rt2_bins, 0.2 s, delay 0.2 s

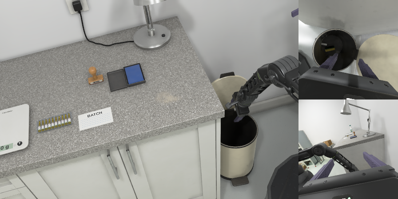R 347 -292 983, 60 78 -18, 79 -62 -7, 110. L 554 -138 472, 32 -21 -92, 59 -72 37, 78. Camera 142 944 1876, 45 -51 -73, -84 -53 -15

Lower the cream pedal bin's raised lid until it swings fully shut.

0 128 128 128 128 128 128 0 134 121 163 126 126 126 73
